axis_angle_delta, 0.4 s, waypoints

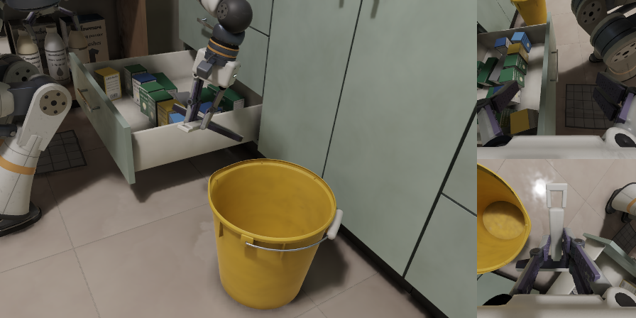R 329 -482 389, -27 14 -95, -37 90 23, 21. L 339 186 398, -9 -76 -65, -96 24 -15, 120. Camera -205 -1077 818, 62 55 -55, 69 -72 7

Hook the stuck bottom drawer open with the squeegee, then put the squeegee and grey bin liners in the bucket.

right position: 1.0 -13.2 -0.2; rotation: -0.85 0.14 0.51 26.4; gripper: 0.0
left position: 0.0 0.0 0.0
